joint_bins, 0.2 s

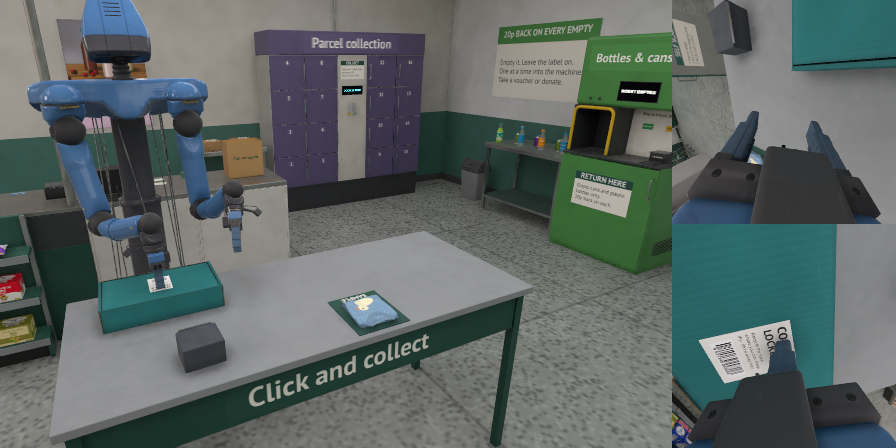R joints -29 13 96 -5 -100 -62, 489 -8 98, 16 0 -99, 99 0 16, 0. L joints 16 0 123 17 -92 -115, 514 269 199, 55 -15 -82, -79 21 -57, 70. Torso joints 757. Base. Camera 2018 -93 830, -84 43 -34, 46 89 -1

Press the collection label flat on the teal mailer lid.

127 128 133 128 124 128 0 128 128 128 128 128 128 189 128 128 128 128
